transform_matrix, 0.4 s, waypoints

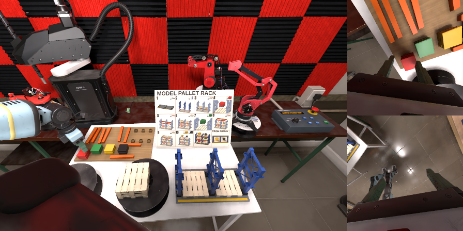R 338 -409 313, 0 -1 -100, 0 -100 1, 110. L 341 622 61, 1 0 -100, -14 -99 -1, 56. Base. Head 27 40. Camera 176 38 601, 68 35 -64, 45 -89 0
right matrix: 1.000 0.000 0.001 0.338 0.000 -1.000 -0.006 -0.409 0.001 0.006 -1.000 0.313; gripper: 0.110
left matrix: 0.990 -0.141 0.011 0.341 -0.141 -0.990 0.004 0.622 0.010 -0.006 -1.000 0.061; gripper: 0.056
base: 0.000 0.000 0.000
head: 0.470 0.699

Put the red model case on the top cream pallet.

left matrix: 0.814 -0.580 0.013 0.336 -0.580 -0.814 -0.001 0.614 0.011 -0.007 -1.000 0.061
